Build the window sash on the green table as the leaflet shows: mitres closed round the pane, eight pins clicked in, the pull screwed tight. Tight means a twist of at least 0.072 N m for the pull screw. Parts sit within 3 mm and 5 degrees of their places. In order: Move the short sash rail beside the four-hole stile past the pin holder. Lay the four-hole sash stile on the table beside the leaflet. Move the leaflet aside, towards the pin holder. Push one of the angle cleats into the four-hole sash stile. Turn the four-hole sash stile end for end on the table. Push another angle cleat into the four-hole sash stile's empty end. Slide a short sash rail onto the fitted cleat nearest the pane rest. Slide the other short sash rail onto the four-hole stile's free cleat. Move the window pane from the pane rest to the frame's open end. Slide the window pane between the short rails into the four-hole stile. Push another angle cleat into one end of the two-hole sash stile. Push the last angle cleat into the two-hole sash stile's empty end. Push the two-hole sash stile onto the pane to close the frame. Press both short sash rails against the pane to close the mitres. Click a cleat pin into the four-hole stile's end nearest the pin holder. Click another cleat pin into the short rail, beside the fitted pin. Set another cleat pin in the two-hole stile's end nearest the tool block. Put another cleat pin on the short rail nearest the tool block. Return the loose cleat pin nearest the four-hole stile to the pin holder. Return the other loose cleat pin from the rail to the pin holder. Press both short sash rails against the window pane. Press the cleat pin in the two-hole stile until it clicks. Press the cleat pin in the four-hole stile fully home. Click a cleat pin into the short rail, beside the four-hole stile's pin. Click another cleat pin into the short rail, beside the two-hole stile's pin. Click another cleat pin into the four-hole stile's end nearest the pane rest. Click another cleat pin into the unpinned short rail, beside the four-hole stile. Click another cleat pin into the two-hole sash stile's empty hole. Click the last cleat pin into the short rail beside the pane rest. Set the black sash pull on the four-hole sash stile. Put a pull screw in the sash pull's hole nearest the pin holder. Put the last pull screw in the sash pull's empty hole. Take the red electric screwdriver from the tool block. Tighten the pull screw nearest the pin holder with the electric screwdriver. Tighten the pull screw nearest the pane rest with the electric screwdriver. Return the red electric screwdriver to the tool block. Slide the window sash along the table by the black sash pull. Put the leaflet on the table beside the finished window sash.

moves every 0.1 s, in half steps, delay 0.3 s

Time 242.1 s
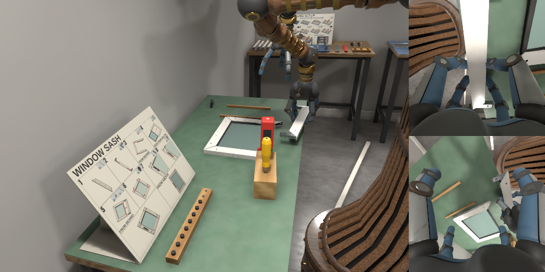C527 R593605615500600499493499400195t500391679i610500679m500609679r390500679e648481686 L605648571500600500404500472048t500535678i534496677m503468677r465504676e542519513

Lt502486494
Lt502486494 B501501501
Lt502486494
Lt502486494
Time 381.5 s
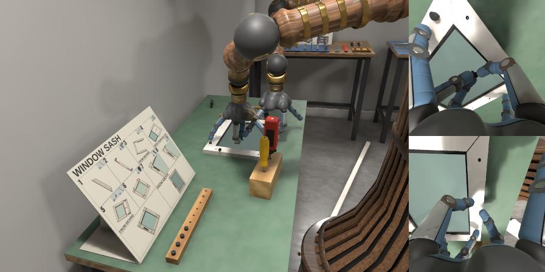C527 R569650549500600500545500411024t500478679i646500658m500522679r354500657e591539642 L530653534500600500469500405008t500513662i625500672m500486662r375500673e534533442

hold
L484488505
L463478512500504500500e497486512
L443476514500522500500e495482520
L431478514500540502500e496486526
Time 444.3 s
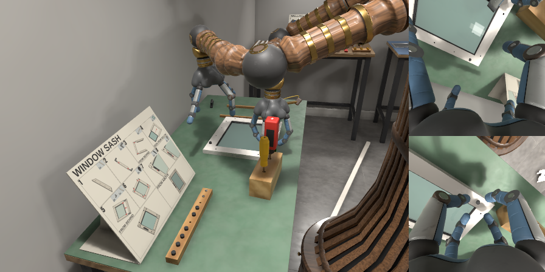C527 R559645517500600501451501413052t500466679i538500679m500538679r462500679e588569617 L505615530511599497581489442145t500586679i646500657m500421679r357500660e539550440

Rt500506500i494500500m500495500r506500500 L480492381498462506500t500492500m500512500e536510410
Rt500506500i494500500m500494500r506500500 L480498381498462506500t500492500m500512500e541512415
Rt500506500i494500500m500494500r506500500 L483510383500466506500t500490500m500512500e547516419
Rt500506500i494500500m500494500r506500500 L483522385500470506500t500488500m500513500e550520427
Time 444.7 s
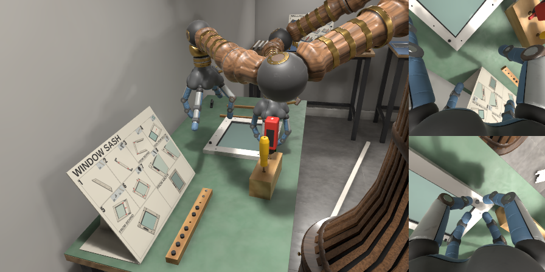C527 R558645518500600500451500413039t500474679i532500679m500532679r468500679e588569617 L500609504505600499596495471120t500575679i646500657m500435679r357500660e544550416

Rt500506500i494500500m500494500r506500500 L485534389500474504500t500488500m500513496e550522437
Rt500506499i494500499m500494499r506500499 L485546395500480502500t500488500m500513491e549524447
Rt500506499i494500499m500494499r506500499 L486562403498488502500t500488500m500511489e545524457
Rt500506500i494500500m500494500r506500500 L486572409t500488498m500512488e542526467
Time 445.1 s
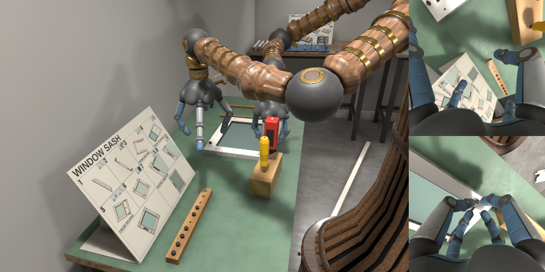C527 R558645517500600500451500413025t500481680i525500679m500526679r475500679e588569617 L495613478501600501600499496093t500562679i646500657m500450679r357500660e556554396

Rt500505500i495500500 L487578415t500488493m500511492e539526476
Rt500505500i495500500m500495500r505500500 L487580417t500489489m500511495e535526480
Rt500505500i494500500m500494500r506500500 L489578421500498502500t500490488e531524484
Ri494500500m500494500r506500500 L489570429t500488491m500506500
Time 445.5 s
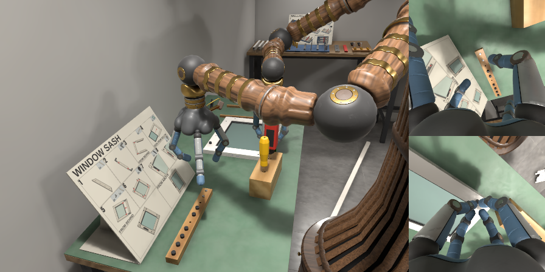C527 R558645517500600500451500413011t500489679i518500679m500519679r481500679e588569617 L491628456500600501600500504061t500547678i646500657m500466666r357500660e567560385

Ri493500499m500494499r507499499 L492552444t500490495m500505500
Rt500502499i492499499m500494500r508499499 L498534464t500493498m500505500
Ri492499498m500494499r508499498 L501516484t500495500m500503500
Rt500504498i493499497m500496498r507500497 L502502496t500496500
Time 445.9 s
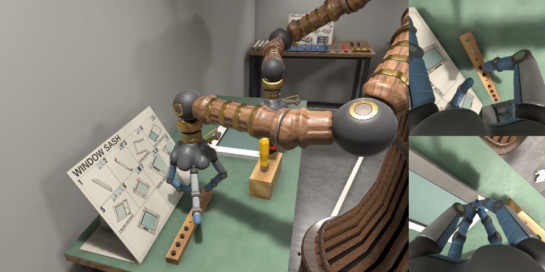C527 R558645517500600500451500413001t500492680i514501681m500513680r486501680e588569617 L488645439500600501600500505037t500531664i646500657m500475663r357500660e575565381

Rt500505497i491500495m500495496r508500495 Lt500496500
Lt500498499m500502499
Rt500505497i491500495m500494497r509500495 Lt500497498i498500502m500505497r499500499
Rt500505497i491500495m500494497 Lt500499499i499500500m500501499r497500498
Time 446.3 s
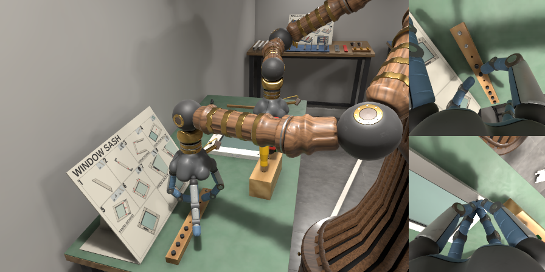C527 R558645518500600500451500413000t500491681i513500682m500511680r487500682e588569617 L488648435500600501600500505026t500525663i646500657m500479663r357500660e577567380

Lt500497499i498500501m500503498r499500499
Lt500499501i501500499m500497502r497500497
Ri492501495r508501496 L502496504i503500497
R502498504t500504497 L502496506i503500497
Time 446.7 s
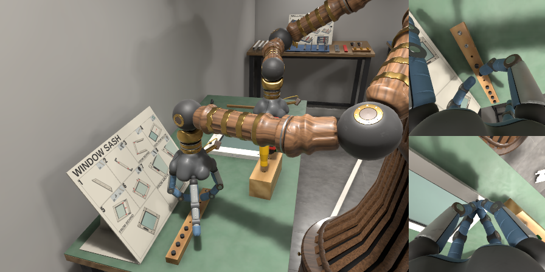C527 R558645517500600501451500413000t500492680i513500681m500511679r487500681e588569617 L488648435500600501600500505021t500522662i644500659m500482661r356500660e577567380

Li505500496
Li505500496
R504500502i492501496r507501496
hold
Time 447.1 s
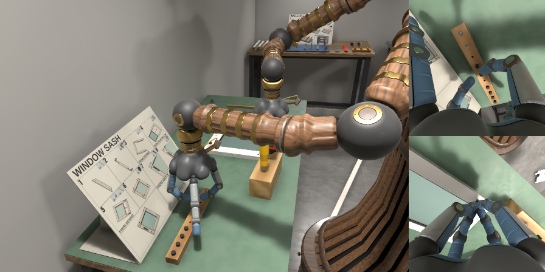C527 R558645518500600501451500413000t500492679i513501681m500511679r487501681e588569617 L488648436500600501600500505022t500521663i641500662m500479663r354500657e577567380

R502504500i493501496
R500514500
R500520500
R502518500498500500500
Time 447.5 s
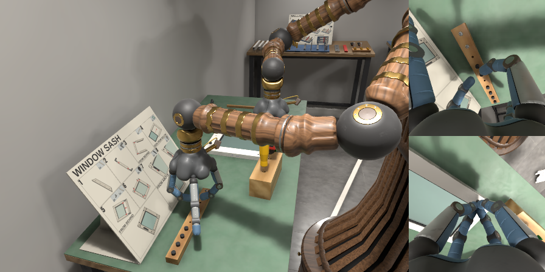C527 R558645518500600500451500413000t500492679i513501681m500511679r487501681e588569617 L488648436500600501600500505022t500521663i646500658m500479663r354500657e577567380

R502512502
R502504502500500500500t500503497r506501496
hold
Rr506502496
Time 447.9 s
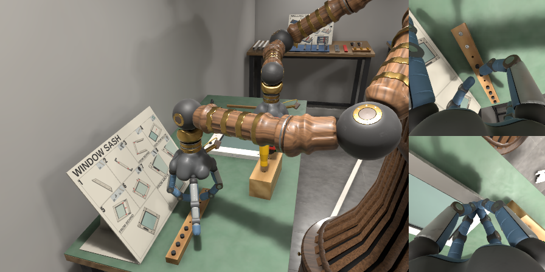C527 R558649517500600500451500413000t500492679i513501680m500511679r487501680e589571617 L488648436500600501600500505022t500521663i646500658m500479663r354500657e577567380

hold
R502500502i494502496
R502504502
R502506502
Rt500505499i494502497
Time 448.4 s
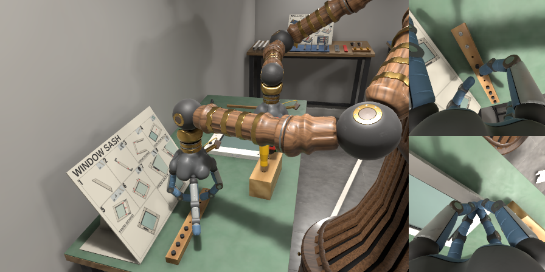C527 R558649517500600500451500413000t500492678i513501680m500510679r487501680e589571617 L488648436500600501600500505022t500521663i646500658m500479663r354500657e577567380

Rt500508498i490501495m500492495r510501495
Ri489501495
Rt500508497i488500495r511500495
hold
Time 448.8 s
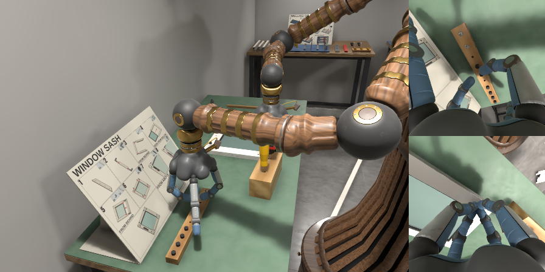C527 R558650518500600500451500413000t500493679i513501680m500510679r487501680e589571617 L488648436500600501600500505022t500521663i646500658m500479663r354500657e577567380

R504506500r512499495
R504508500i488498494m500490495
Rt500507497
hold
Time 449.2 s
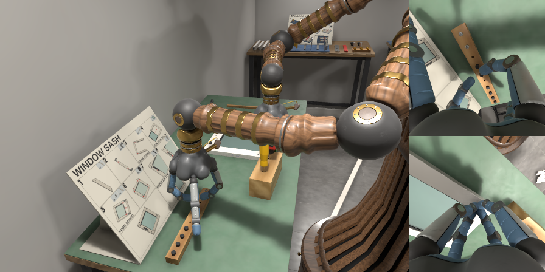C527 R558650518500600500451500413000t500494679i513502680m500511679r487502680e589571617 L488648436500600501600500505022t500521663i646500658m500479663r354500657e577567381

hold
Rt500508497i487498494r513498494
hold
R502510500t500508496
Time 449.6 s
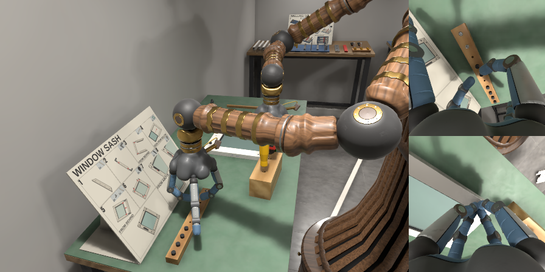C527 R558650518500600500451500413000t500495680i513502681m500511680r487502681e590572617 L488648436500600501600500505022t500521663i646500658m500479663r354500657e577567381

R502512500r513498493
hold
hold
hold
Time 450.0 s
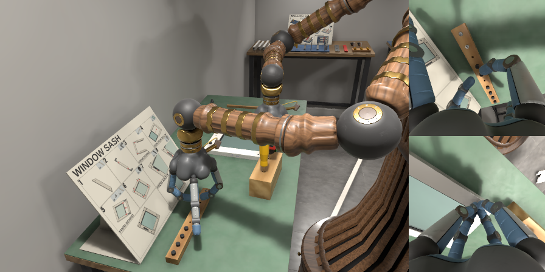C527 R558651518500600500451500413000t500495680i513503681m500512680r487502681e590572617 L488648436500600501600500505022t500521663i646500658m500479663r354500657e577567381

R502508502
R502510502
hold
hold
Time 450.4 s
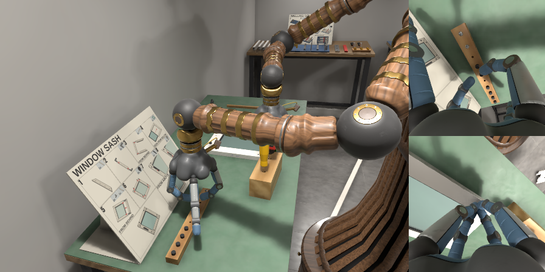C527 R558651518500600500451500413000t500495680i513503681m500512680r487502681e590572616 L488648436500600501600500505022t500521663i646500658m500479663r354500657e577567381

R502512502
R502514502
hold
hold
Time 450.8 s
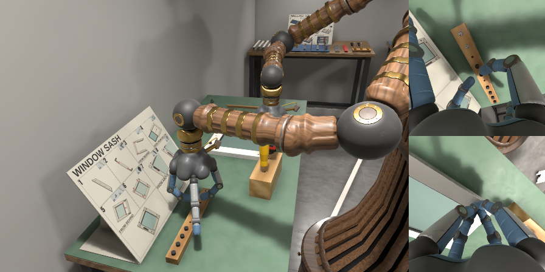C527 R558652518500600500451500413000t500495680i513503681m500512680r487503681e590572616 L488648436500600501600500505022t500521663i646500658m500479663r354500657e577567381

R502516502
R502520502
hold
hold
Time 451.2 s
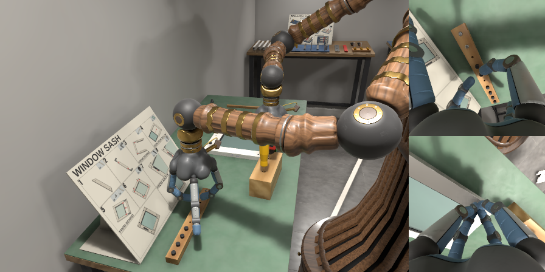C527 R558652518500600500451500413000t500496680i513503681m500512680r487503681e590572616 L488648436500600501600500505022t500521663i646500658m500479663r354500657e577567381

R502522502
R502524502
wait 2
R502514502t500504498i489497494m500491495r510497494
R504502502t500493500i498497496m500499497r502497496
R504490502t500487499i508497498m500509499r492497498e494490500
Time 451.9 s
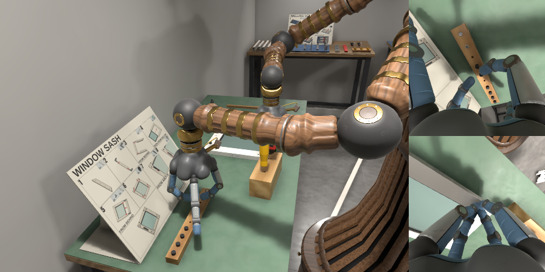C527 R558652518500600500451500413000t500496680i513503681m500512680r487503681e590572616 L488648436500600501600500505022t500521663i646500658m500479663r354500657e577567381

R502474502t500481499i512497498m500512499r489498498
R504460502t500485501m500512501
R504460500t500491500
R502476502t500497500
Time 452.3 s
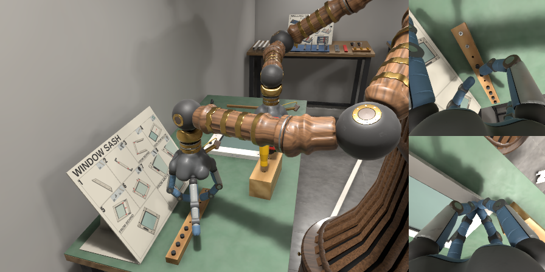C527 R558650518500600500451500413008t500487679i516501679m500515678r484500679e590572617 L488648436500600501600500505022t500521663i646500658m500479663r354500657e577567381

R502492502
hold
hold
hold
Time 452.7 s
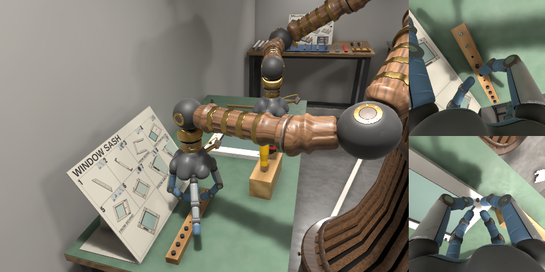C527 R558644518500600500451500413030t500475679i525500679m500525679r476500679e588569617 L488648436500600501600500505022t500521663i646500658m500479663r354500657e577567380

R481498509500498500500t500503500i497500500m500497500r502500500
R455500517500494500500t500504498i496500498m500495498r504500498
R430500526500490500500t500509496i488500494m500487494r512500494e484476501
R410500536500488500500t500502499i498500499m500498499r502500499e480468501
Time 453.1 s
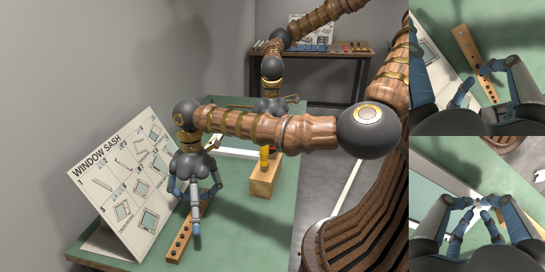C527 R558644518500600500451500413030t500475679i525500679m500525679r476500679e588569617 L488648436500600501600500505022t500521663i646500658m500479663r354500657e577567381

R396500541498488500500t500505498i493500497m500493497r506500497e478468497
R390498541498486502500t500507496i489500495m500489494r510500495e477470489
R390498541500486502500t500497502i504500503m500505503r496500503e475472482
R390498543500486502500e472472476
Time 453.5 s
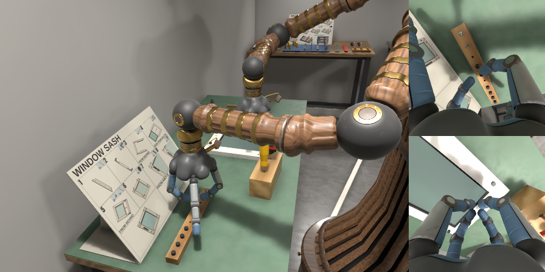C527 R540644524501600500458501409016t500481677i518500676m500517676r483500676e585564618 L488648436500600501600500505022t500521663i646500658m500479663r354500657e577567381

R396500541500486502500t500493504e474476472
R406498536500488502500r496500502e476478467
R430500526498490504500e480486471
R453498519500494504500
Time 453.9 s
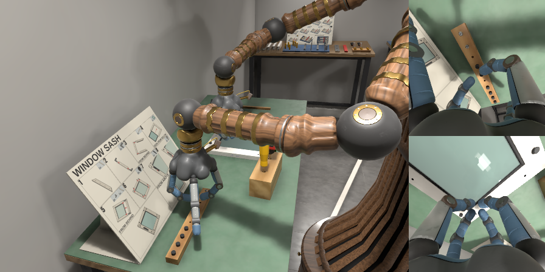C527 R515644533501600500468501405020t500480678i520500678m500520678r481500678e580557614 L488648436500600501600500505022t500521663i646500658m500479663r354500657e577567380

R479498511
R496498504
hold
hold
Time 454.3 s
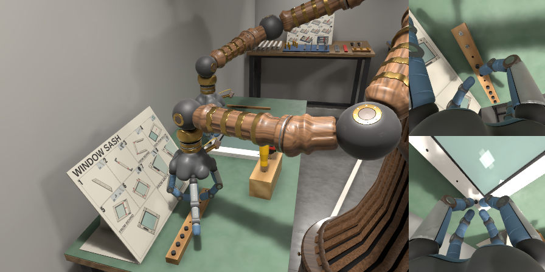C527 R500644538501600500475500403024t500478679i521500679m500522679r478500679e575553609 L488648436500600501600500505022t500521663i646500658m500479663r354500657e577567380

hold
Rt500503500i498500500m500497500r503500500
Rt500505500i495500500m500495500r505500500
Rt500505500m500494500r505500500
Rt500505500i495500500m500494500r505500500
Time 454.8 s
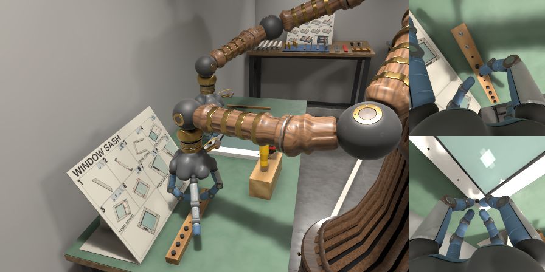C527 R500644538500600500474500403024t500478679i521500679m500522679r478500679e575553609 L488648436500600501600500505022t500521663i646500658m500479663r354500657e577567380

Rt500505500i495500500m500494500r505500500
Rt500505500i495500500m500494500r505500500
Rt500505500i495500500m500494500r506500500
Rt500505500i494500500m500493500r506500500
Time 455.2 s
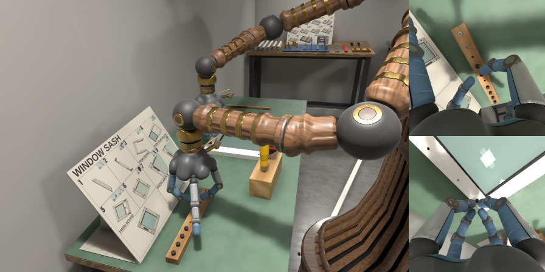C527 R500644538500600500474500403013t500484679i517500679m500516679r483500679e575553609 L488648436500600501600500505022t500521663i646500658m500479663r354500657e577567380

Rt500506499i494500499m500494498r507500499
R502504502t500503498i496500498r505500497
R502508502t500507497i491500496m500490495r510500495
R502510502
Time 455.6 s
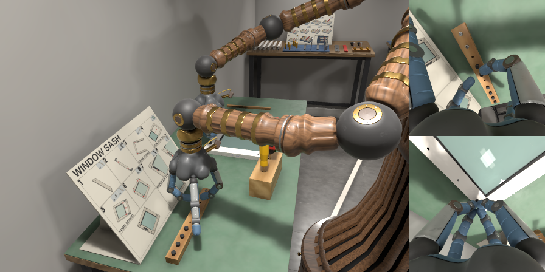C527 R500644538500600500474500403003t500489680i513500680m500512681r487500681e575553609 L488648436500600501600500505022t500521663i646500658m500479663r354500657e577567380

R502510500i491500496
R502508500
R502508502
R502508502
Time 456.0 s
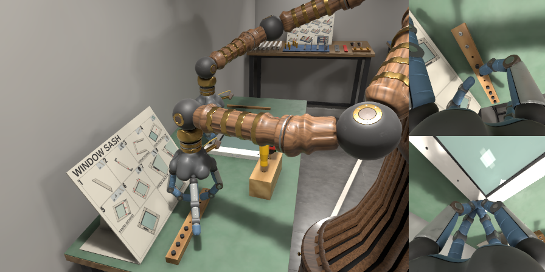C527 R500646539500600500474500403001t500490680i512500681m500511681r488500681e575554608 L488648436500600501600500505022t500521663i646500658m500479663r354500657e577567380

R502510502
R502510502i492501495m501491495
R504510502r509501495
R504508500
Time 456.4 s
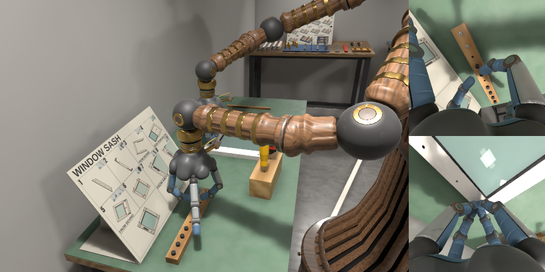C527 R500648538500600500474500403001t500490681i512500681m500511681r488500681e576555607 L488648436500600501600500505022t500521663i646500658m500479663r354500657e577567380

R502510500t500505497
R504512502i492500496m500492495r508501495
R504514502498500500500t500507495i489500494m500487495r511501494
R504518504r512500494
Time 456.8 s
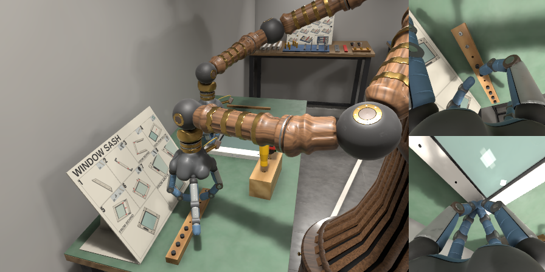C527 R500651538500600500474500403000t500490680i512500680m500510681r489500681e576556607 L488648436500600501600500505022t500521663i646500658m500479663r354500657e577567380

R504518504500500500500t500508496
R504518504i488501494
hold
Rm499489494r513501493
